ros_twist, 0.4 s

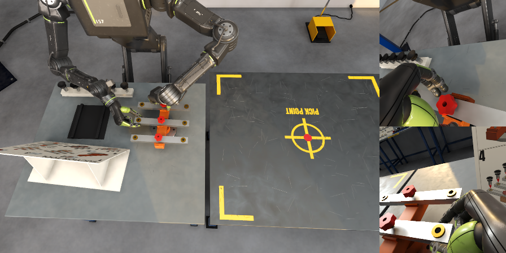R 431 107 81, 2 84 -54, 100 -3 -1, 13, tips 15 26 124, 16 64 125, 6 45 63, -10 42 56, -22 41 51. L 352 218 109, 1 0 -100, 75 66 1, 49, tips 15 -15 124, 23 -78 125, 6 -79 125, -10 -40 66, -21 -39 58. Base. Camera 897 385 965, -45 -4 -89, -5 100 -3

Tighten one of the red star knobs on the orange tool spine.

right_twist: {linear: {x: 0.000, y: 0.000, z: 0.000}, angular: {x: 0.00, y: 0.00, z: 0.00}}
right_gripper: {position: 0.000}
right_thumb: {thumb_x: 0.000, thumb_y: 0.000, thumb_z: 0.000}
right_index: {index_x: 0.000, index_y: 0.000, index_z: 0.000}
right_middle: {middle_x: 0.000, middle_y: 0.000, middle_z: 0.000}
right_ring: {ring_x: 0.000, ring_y: 0.000, ring_z: 0.000}
right_little: {little_x: 0.000, little_y: 0.000, little_z: 0.000}
left_twist: {linear: {x: 0.000, y: 0.005, z: -0.001}, angular: {x: -0.01, y: 0.00, z: 1.90}}
left_gripper: {position: 0.047}
left_thumb: {thumb_x: -0.001, thumb_y: -0.008, thumb_z: 0.000}
left_index: {index_x: 0.000, index_y: 0.005, index_z: 0.000}
left_middle: {middle_x: 0.000, middle_y: 0.003, middle_z: 0.000}
left_ring: {ring_x: 0.000, ring_y: 0.000, ring_z: 0.000}
left_little: {little_x: 0.000, little_y: 0.000, little_z: 0.000}
cmd_vel: {linear: {x: 0.000, y: 0.000}, angular: {z: 0.000}}
